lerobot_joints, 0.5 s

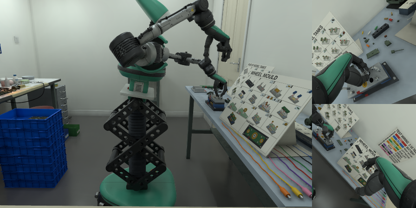R joints 100 111 -52 133 110 -81 13, 331 -344 1125, 1 0 -100, 97 26 1, 68, tips 15 5 124, 23 88 125, 6 88 125, -10 40 66, -21 39 59. L joints 87 34 -88 116 42 -86 83, 488 26 888, 1 1 -100, -100 0 -1, 10, tips 16 -33 124, 24 -57 126, 6 -60 125, -10 -43 56, -22 -42 51. Torso joints 222. Base. Camera 60 -1244 1164, 2 97 -26, 100 -2 2
{"right_j1.pos": 99.8, "right_j2.pos": 110.7, "right_j3.pos": -52.4, "right_j4.pos": 133.0, "right_j5.pos": 109.7, "right_j6.pos": -81.0, "right_j7.pos": 12.6, "right_grip.pos": 71, "right_thumb_x.pos": 15.0, "right_thumb_y.pos": 4.8, "right_thumb_z.pos": 124.5, "right_index_x.pos": 23.4, "right_index_y.pos": 88.0, "right_index_z.pos": 125.5, "right_middle_x.pos": 6.0, "right_middle_y.pos": 88.1, "right_middle_z.pos": 124.9, "right_ring_x.pos": -10.0, "right_ring_y.pos": 40.3, "right_ring_z.pos": 66.0, "right_little_x.pos": -20.9, "right_little_y.pos": 39.1, "right_little_z.pos": 59.3, "left_j1.pos": 87.0, "left_j2.pos": 34.0, "left_j3.pos": -88.3, "left_j4.pos": 116.2, "left_j5.pos": 41.7, "left_j6.pos": -85.5, "left_j7.pos": 83.2, "left_grip.pos": 11, "left_thumb_x.pos": 15.8, "left_thumb_y.pos": -33.1, "left_thumb_z.pos": 124.1, "left_index_x.pos": 24.2, "left_index_y.pos": -57.0, "left_index_z.pos": 125.5, "left_middle_x.pos": 6.3, "left_middle_y.pos": -59.6, "left_middle_z.pos": 125.4, "left_ring_x.pos": -9.8, "left_ring_y.pos": -43.2, "left_ring_z.pos": 56.4, "left_little_x.pos": -21.8, "left_little_y.pos": -42.0, "left_little_z.pos": 51.4, "t1.pos": 222.4, "forward.pos": 0.0, "left.pos": 0.0, "turn_left.pos": 0.0}

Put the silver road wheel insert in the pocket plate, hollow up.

{"right_j1.pos": 99.8, "right_j2.pos": 110.7, "right_j3.pos": -52.4, "right_j4.pos": 132.9, "right_j5.pos": 109.7, "right_j6.pos": -81.0, "right_j7.pos": 12.6, "right_grip.pos": 71, "right_thumb_x.pos": 15.0, "right_thumb_y.pos": 5.0, "right_thumb_z.pos": 124.5, "right_index_x.pos": 23.3, "right_index_y.pos": 87.9, "right_index_z.pos": 125.5, "right_middle_x.pos": 6.0, "right_middle_y.pos": 88.1, "right_middle_z.pos": 124.9, "right_ring_x.pos": -10.0, "right_ring_y.pos": 40.3, "right_ring_z.pos": 66.0, "right_little_x.pos": -20.9, "right_little_y.pos": 38.7, "right_little_z.pos": 59.3, "left_j1.pos": 86.5, "left_j2.pos": 33.3, "left_j3.pos": -89.0, "left_j4.pos": 115.4, "left_j5.pos": 40.6, "left_j6.pos": -85.5, "left_j7.pos": 83.3, "left_grip.pos": 0, "left_thumb_x.pos": 16.4, "left_thumb_y.pos": -40.9, "left_thumb_z.pos": 122.1, "left_index_x.pos": 22.7, "left_index_y.pos": -54.2, "left_index_z.pos": 124.3, "left_middle_x.pos": 6.1, "left_middle_y.pos": -54.9, "left_middle_z.pos": 123.7, "left_ring_x.pos": -10.7, "left_ring_y.pos": -42.6, "left_ring_z.pos": 56.9, "left_little_x.pos": -21.2, "left_little_y.pos": -41.8, "left_little_z.pos": 52.1, "t1.pos": 222.4, "forward.pos": 0.0, "left.pos": 0.0, "turn_left.pos": 0.0}
